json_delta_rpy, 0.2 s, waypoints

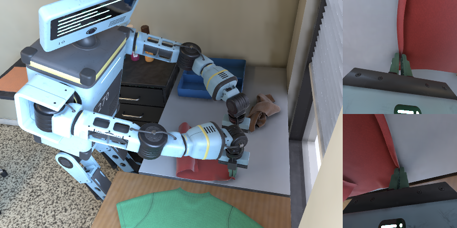R 608 -60 13, 0 0 -100, 100 -4 0, 3. L 591 131 14, -1 0 -100, -100 5 1, 7. Base. Camera 670 -860 1038, -26 71 -66, 96 27 -8

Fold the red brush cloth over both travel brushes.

{"right": {"position": {"x": 0.0, "y": 0.0, "z": -2.0}, "rotation": {"roll": -0.1, "pitch": 0.1, "yaw": 0.0}, "grip": 0.00}, "left": {"position": {"x": -0.5, "y": 1.1, "z": -4.1}, "rotation": {"roll": 0.2, "pitch": 0.3, "yaw": 0.0}}, "base": {"forward": -0.1, "left": 0.0, "turn_left": 0.0}}
